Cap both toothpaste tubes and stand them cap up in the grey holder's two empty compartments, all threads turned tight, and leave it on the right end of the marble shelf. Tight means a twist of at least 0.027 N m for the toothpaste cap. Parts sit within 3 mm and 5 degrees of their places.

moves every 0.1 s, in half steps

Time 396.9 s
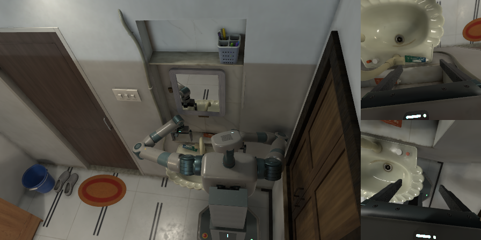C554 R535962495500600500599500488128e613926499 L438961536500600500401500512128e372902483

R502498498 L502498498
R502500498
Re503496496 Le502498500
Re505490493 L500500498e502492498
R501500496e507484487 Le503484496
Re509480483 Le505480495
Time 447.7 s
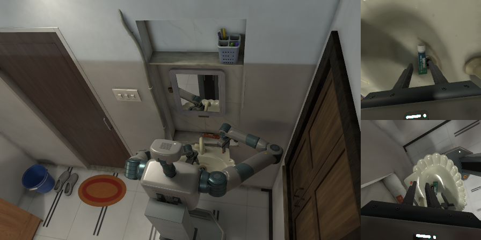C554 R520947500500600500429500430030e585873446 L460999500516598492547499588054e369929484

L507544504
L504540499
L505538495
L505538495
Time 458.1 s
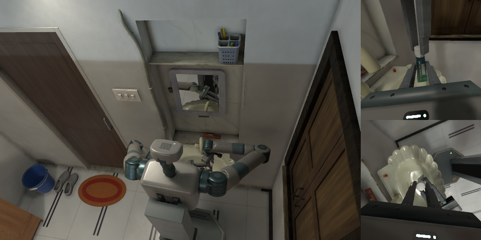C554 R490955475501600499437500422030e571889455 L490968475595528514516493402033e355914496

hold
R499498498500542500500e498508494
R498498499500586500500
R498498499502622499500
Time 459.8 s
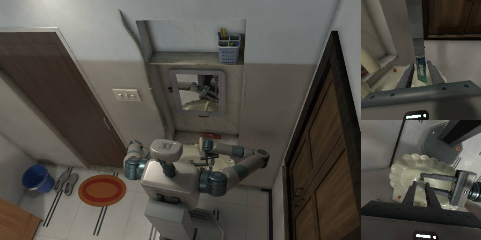C554 R490955474501600499401501489030e569897451 L490968475595528514516493402045e355914496

L499498496
hold
R499498498500498500500 L499498498499500498500
R499498498500488500500e504488507 L501498498500500494500
R499498498500476500500 L502498499501500489500
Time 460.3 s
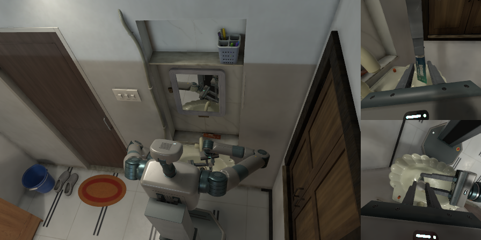C554 R490955474501600499401501488030e570896451 L491968475595527514516493402045e355915495

R498498499500464500500 L504500499504500484500
R498498499500458500500 L504500499503498480500
R499498498500454500500 L503502497504498478500
R499498498500454500500 L503502497504498476500
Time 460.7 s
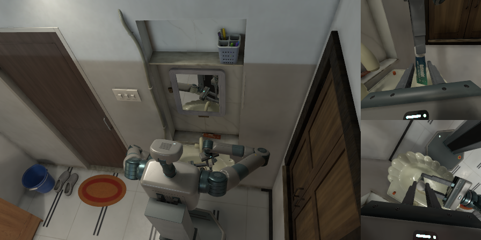C554 R490955474501600499406501466030e570894453 L491968475597517515516493402045e353920488

R499498498500452500500 L504502499504498478500
R499498498498454501500 L504500499504498478500
R499498498498458501500 L503500497503498480500
R499498498501464502500 L501500498504500484500
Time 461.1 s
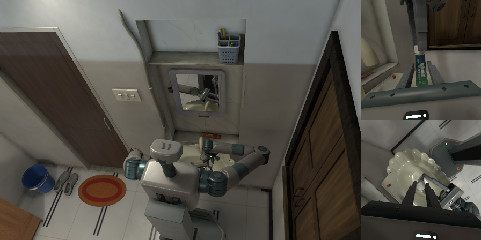C554 R490955474501600499418500442030e571891454 L492969475599504516516493402045e354924485

R499498498501476502500 L501500498501500489500
hold
hold
hold
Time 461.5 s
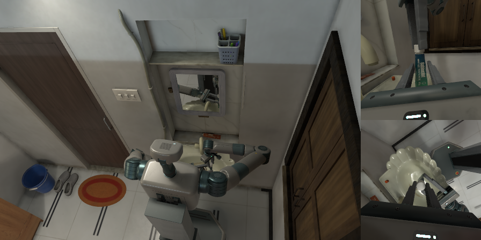C554 R490955474500600499425499434030e571890454 L492969475599499516516493402045e356925484

hold
L498498499500500500496
hold
L499498498500500500496
hold
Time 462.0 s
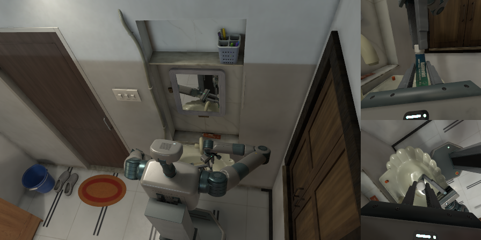C554 R490955474500600499425499434030e571890454 L492969475599499516516493402038e356925484

L499498498500500500496
hold
L499498496500500500496
hold
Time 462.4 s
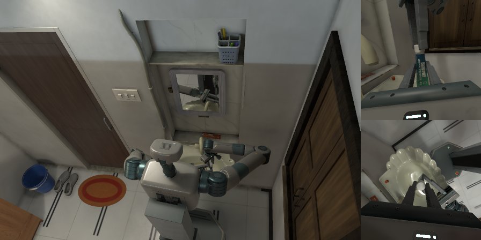C554 R490955474500600499425499434030e571890454 L492969475599499516516493402035e356925484

L499498498500500500496
hold
L499498498502500499506
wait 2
L499498498500500500506
R498498499500506500500
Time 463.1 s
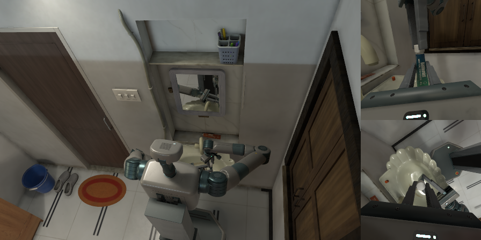C554 R490955474500600499425499434030e571890454 L492969475599499516516493402033e356925484

R498498499500532500500
R498498499501564498500
R499498498501590498500
R499498496501596498500e494528485
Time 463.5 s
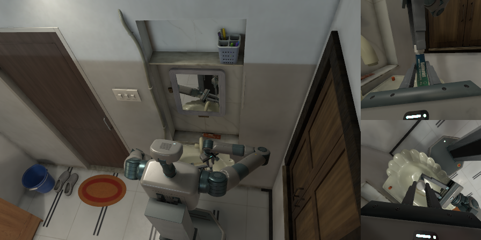C554 R490955475501600499410500457030e570893453 L492969475599499516515493401033e356925485

R499498496500570500500 L498498499
R499498498500538500500
hold
hold
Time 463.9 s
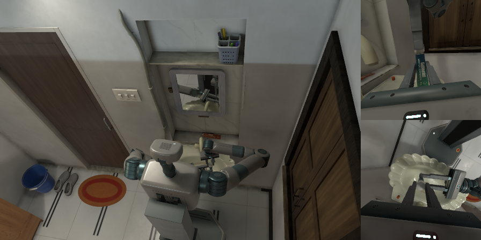C554 R490955474500600499401500486030e570895452 L492969475599499516516493402033e356925484

hold
hold
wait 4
R499498498500502500495 L499498498500500500510
hold
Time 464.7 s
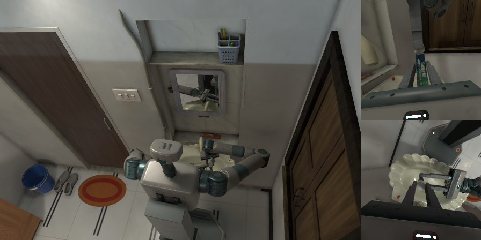C554 R490955475500600499401500487030e570895451 L492969475599499516516493402043e356925484

hold
R499498498
R499498498502498499500 L498482499502500501500
R499498498502496499500 L498454499506500500500
R499498498500494500500 L495428497509500502495
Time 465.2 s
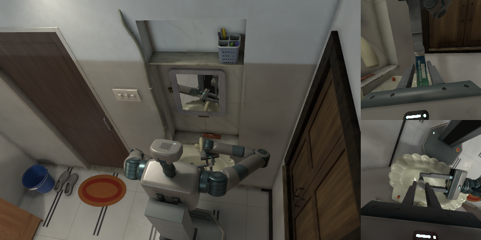C554 R490955475500600499401500487030e570895451 L492966475599500516516494401043e355924484

R499498498500492500500 L495416497509500502500
L495426497507500502500
L497452497
R499498498500498500500
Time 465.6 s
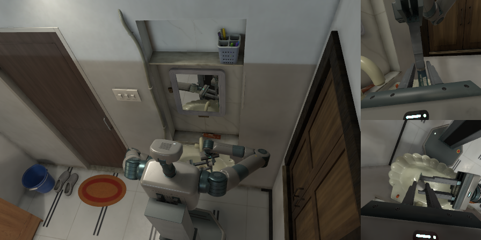C554 R490955475500600499401500483030e570895451 L491954475599500516516498401038e349922485

hold
L501498498501500498495
hold
L499498498502500499495
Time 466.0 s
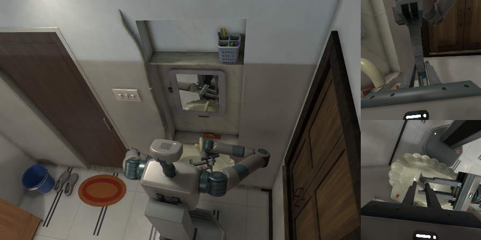C554 R490955475500600499402500483030e570895451 L492954475599500516516499401033e349922485

L499498498500500500500
L499498496500500500495
hold
hold
hold
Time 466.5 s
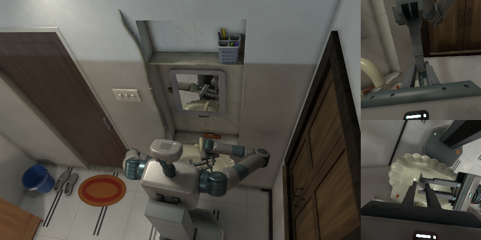C554 R490955474500600499402500483030e570895451 L492954475599500516516499401029e349922485

R498498499500500500510
hold
hold
R499498498
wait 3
R499494498
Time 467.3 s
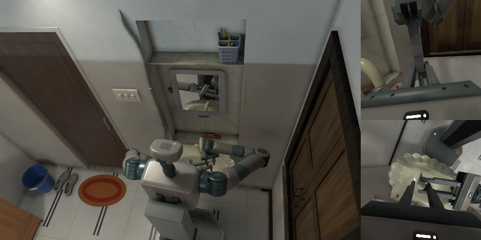C554 R490955475500600499402500483040e570895452 L492954475599500516516499401029e349922485

R499468498
R502438501502498499500
R521424515502490499500
R542428532500478500500
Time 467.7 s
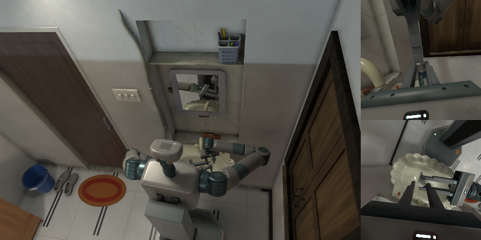C554 R491947475500600499402500481040e571891454 L492954475599500516516499401029e349922485

R569456551500466500500
R583480564500458500500 L496494499
R593500569500454500500 L478476502
R593506569502454499495 L456452506502502501500
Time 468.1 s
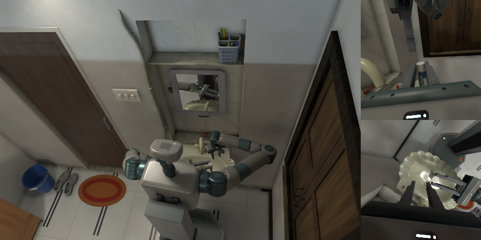C554 R503942485500600499408500460040e579882450 L491953475599500516516499401029e348921485

R586508567502454501500 L448418513e439446526
R573510560502452501495 L454390520e444436537
R559514552502452499500 L482372524e470436548
R546518545502452499500 L510366526501500498500e500438558
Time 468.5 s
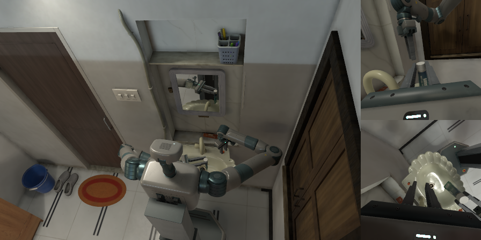C554 R517944496500600500422500437029e585877445 L483938478599501515515500401029e339912490

R532522539502452499500 L530364527e528436569
R522526533500452500500 L539364526501498498500e543430577
R512528528502452499500 L541364526
R505528524502454499500 L539364526
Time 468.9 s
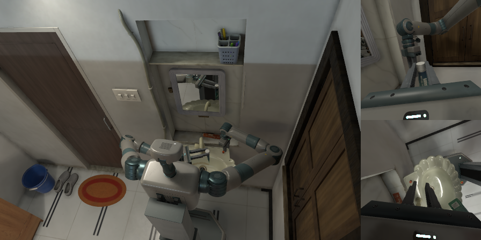C554 R521948502500600499443499418029e585876446 L489915483599500516516500401029e345901502

R497528520502454499500 L537364529500498500500
R495528518500454500500 L535366529
R493528519500452500500 L536366531500496500500e557388569
R495530518500452500500 L537366533e555382561
